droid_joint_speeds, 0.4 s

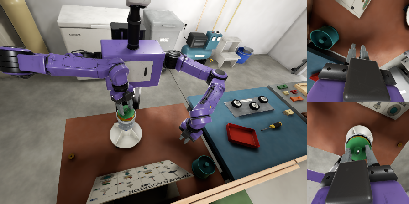R joints 130 48 78 136 -43 -91 83, 349 -88 273, 22 13 -97, 49 -87 0, 44. L joints 94 45 91 97 -49 -114 25, 525 183 183, 0 0 -100, -91 -42 0, 17. Torso joints 657. Base. Camera 761 -153 829, -59 29 -75, 28 95 15

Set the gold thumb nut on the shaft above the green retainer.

[0.04, 0.49, 0.02, -0.10, 0.34, -0.44, -0.51, 0.51, 0.00, -0.01, 0.00, -0.01, 0.00, 0.00, 0.01, 0.82, -0.001, 0.000, 0.000, 0.000]
